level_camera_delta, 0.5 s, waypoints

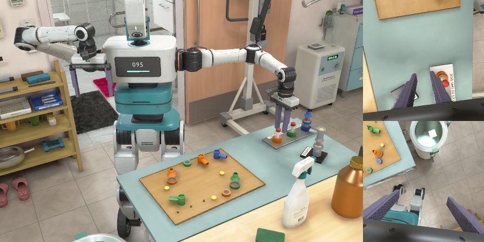R -375 669 1412, 0 100 0, -100 0 4, 128. L 434 888 1474, 0 100 0, -51 0 86, 35. Base. Camera 1030, -1 50 87, 100 2 0

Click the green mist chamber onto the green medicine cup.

R500500500 L364519359500500501500 B500500500
